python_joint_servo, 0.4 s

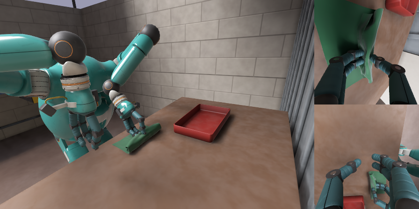R joints 132 82 -88 105 -71 91 51, 504 -256 130, 0 0 -100, -100 0 0, 24, tips 0 -22 146, 12 20 147, -12 20 147. L joints 151 29 -115 126 -119 70 137, 465 -24 30, 67 -2 -74, 74 -1 67, 12, tips 0 16 144, 12 -14 145, -12 -13 146. Torso joints 343. Base. Camera 879 -434 358, -58 74 -34, 80 60 -5
right.servo_j([2.302, 1.438, -1.528, 1.833, -1.242, 1.580, 0.883])
right.gripper.move(0.024)
right.move_thumb(0.000, -0.022, 0.146)
right.move_index(0.012, 0.020, 0.147)
right.move_middle(-0.012, 0.020, 0.147)
left.servo_j([2.642, 0.500, -2.006, 2.199, -2.085, 1.230, 2.397])
left.gripper.move(0.012)
left.move_thumb(0.000, 0.016, 0.144)
left.move_index(0.012, -0.014, 0.145)
left.move_middle(-0.012, -0.013, 0.146)
torso.move(0.343)
base.move(0.000, 0.000, 0.000)

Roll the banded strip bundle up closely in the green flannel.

right.servo_j([2.300, 1.437, -1.529, 1.830, -1.243, 1.578, 0.881])
right.gripper.move(0.025)
right.move_index(0.012, 0.021, 0.147)
left.servo_j([2.625, 0.494, -2.004, 2.198, -2.104, 1.248, 2.406])
left.gripper.move(0.000)
left.move_thumb(0.000, 0.013, 0.143)
left.move_index(0.012, -0.013, 0.145)
left.move_middle(-0.012, -0.013, 0.145)
